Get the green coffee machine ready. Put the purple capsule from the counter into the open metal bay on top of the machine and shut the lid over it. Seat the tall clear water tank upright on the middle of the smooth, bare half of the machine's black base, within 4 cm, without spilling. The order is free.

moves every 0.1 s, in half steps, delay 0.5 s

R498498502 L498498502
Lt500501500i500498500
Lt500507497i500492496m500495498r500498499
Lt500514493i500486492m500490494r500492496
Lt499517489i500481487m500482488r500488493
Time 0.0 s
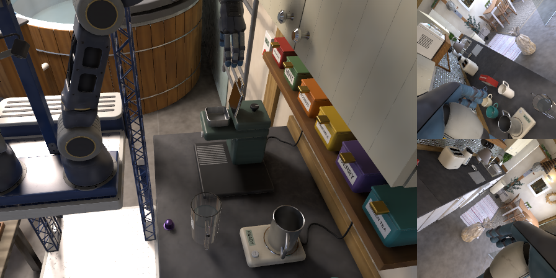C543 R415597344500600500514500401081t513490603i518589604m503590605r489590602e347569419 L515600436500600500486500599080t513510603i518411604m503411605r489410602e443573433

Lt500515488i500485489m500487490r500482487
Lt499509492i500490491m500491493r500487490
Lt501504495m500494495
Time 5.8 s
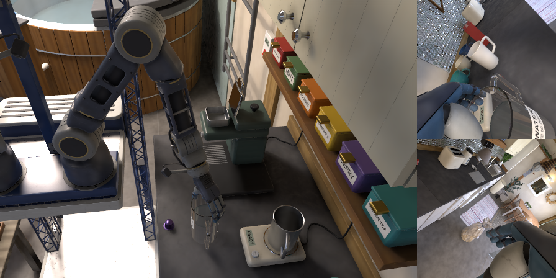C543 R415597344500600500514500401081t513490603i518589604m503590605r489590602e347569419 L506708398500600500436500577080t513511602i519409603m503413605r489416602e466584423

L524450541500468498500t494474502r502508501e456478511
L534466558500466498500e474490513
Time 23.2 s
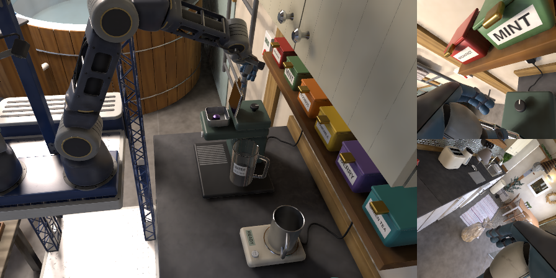C543 R415597344500600500514500401081t513490603i518589604m503590605r489590602e347569419 L539649479500600500448500415033t513483605i520437606m505438605r491466556e451576431

hold
L482500500
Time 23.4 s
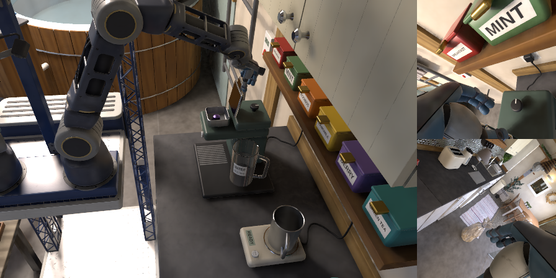C543 R415597344500600500514500401081t513490603i518589604m503590605r489590602e347569419 L539652479500600500448500415033t513483605i520437606m505438605r491466556e453577430

L464500498
L448496496
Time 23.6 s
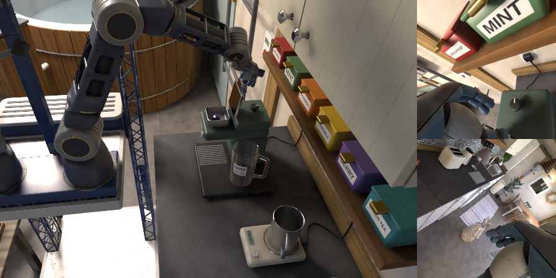C543 R415597344500600500514500401081t513490603i518589604m503590605r489590602e347569419 L539653479500600500448500415033t513483605i520437606m505438605r491466556e453577430

L436496495
L432500492
L434506493
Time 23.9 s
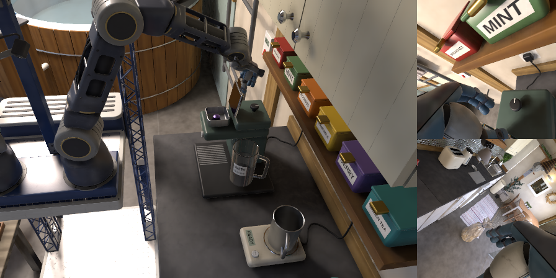C543 R415597344500600500514500401081t513490603i518589604m503590605r489590602e347569419 L539653479500600500448500415033t513483605i520437606m505438605r491466556e453577430

L434514493
L436522493
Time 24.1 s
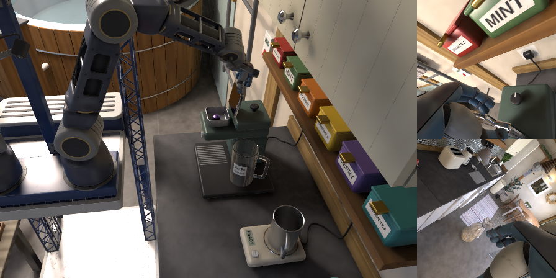C543 R415597344500600500514500401081t513490603i518589604m503590605r489590602e347569419 L534653479500600500448500415033t513483605i520437606m505438605r491466556e450576429

L442532493
L446538494
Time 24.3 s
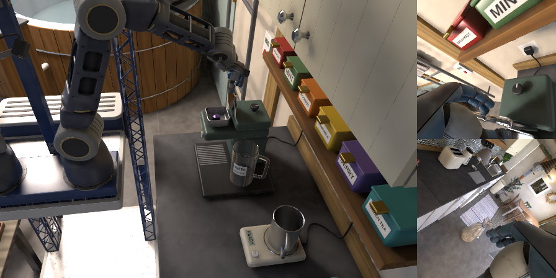C543 R415597344500600500514500401081t513490603i518589604m503590605r489590602e347569419 L527653478500600500448500415033t513483605i520437606m505438605r491466556e444574429

L450544494
L456548495
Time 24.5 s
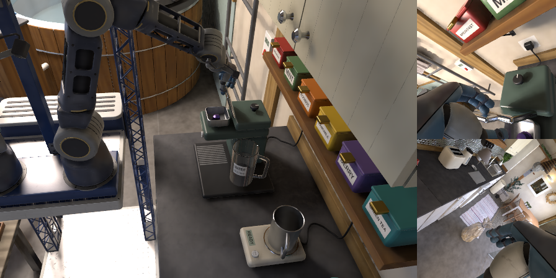C543 R415597344500600500514500401081t513490603i518589604m503590605r489590602e347569419 L520654477500600500448500415033t513483605i520437606m505437605r491466556e438572428

L466552498
L474550499m500501500
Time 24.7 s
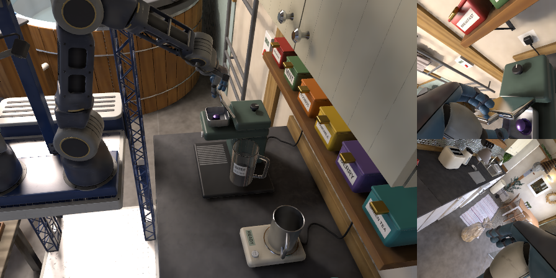C543 R415597344500600500514500401081t513490603i518589604m503590605r489590602e347569419 L513657476500600500448500415033t513483605i520437606m505437605r491466556e433571428

L482538498
L488526499
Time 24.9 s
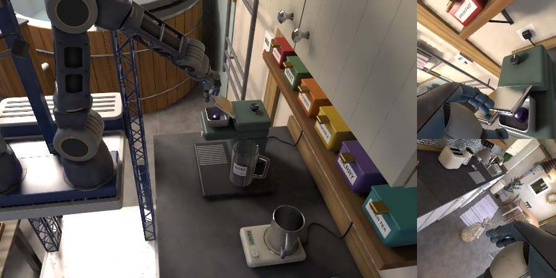C543 R415597344500600500514500401081t513490603i518589604m503590605r489590602e347569419 L508661475500600500448500415033t513483605i520437606m505437605r491466556e430570428

L492522501
L494522501
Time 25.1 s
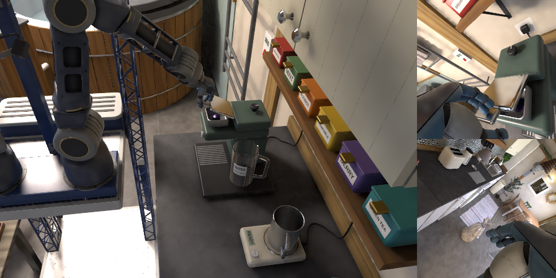C543 R415597344500600500514500401081t513490603i518589604m503590605r489590602e347569419 L503667474500600500448500415033t513483605i520437606m505438605r491466556e429570428

L496522502
L498518502498500500500
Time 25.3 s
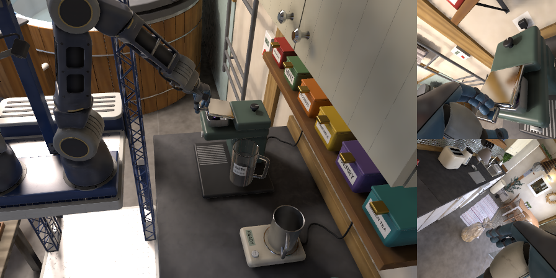C543 R415597344500600500514500401081t513490603i518589604m503590605r489590602e347569419 L501672474500600500448500415033t513483605i520437606m505438605r491466556e431570428

L498510502
Lm500499500
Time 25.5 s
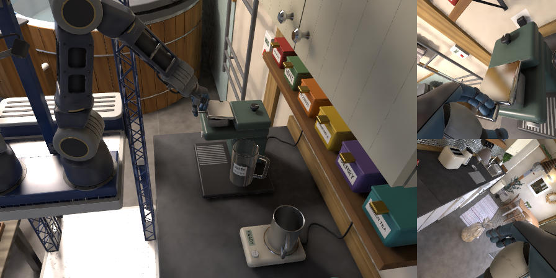C543 R415597344500600500514500401081t513490603i518589604m503590605r489590602e347569419 L500675474500600500448500415032t513483605i520437606m505438605r491466556e432571428

hold
hold
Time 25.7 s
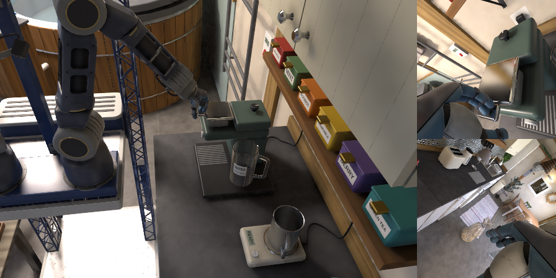C543 R415597344500600500514500401081t513490603i518589604m503590605r489590602e347569419 L499677474500600500448500415032t513483605i520437606m505438605r491466556e434571428

L498484502t500512500i500488500m500486500
L496462502t500523500i500473499m500473500
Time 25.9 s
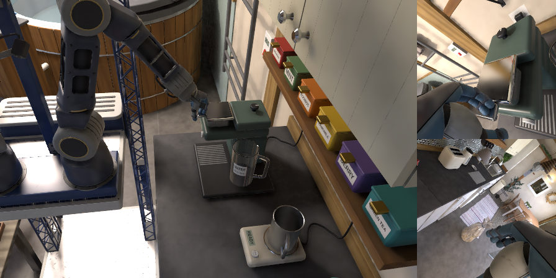C543 R415597344500600500514500401081t513490603i518589604m503590605r489590602e347569419 L500679474500600500448500415032t513483605i520438605m505439605r491466556e436571428

L488436501t500525499m500473500
L478420499500500500500t500518498i500486499m500484500
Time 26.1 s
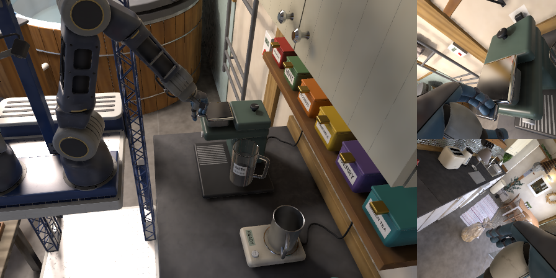C543 R415597344500600500514500401081t513490603i518589604m503590605r489590602e347569419 L500679474500600500448500415032t513483605i520438605m505439605r491466556e436571428

L472416497i500496499m500495499
L472422497
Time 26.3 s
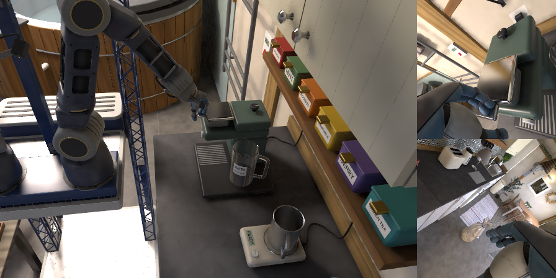C543 R415597344500600500514500401081t513490603i518589604m503590605r489590602e347569419 L499679474500600500448500415033t513483605i520437605m505438605r491466556e436571428

L476442497
L484464500
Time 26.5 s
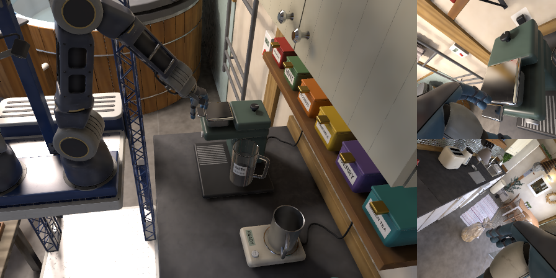C543 R415597344500600500514500401081t513490603i518589604m503590605r489590602e347569419 L499674474500600500448500415065t513498606i520419606m505420606r491466556e432571428

L492482501
L498494502
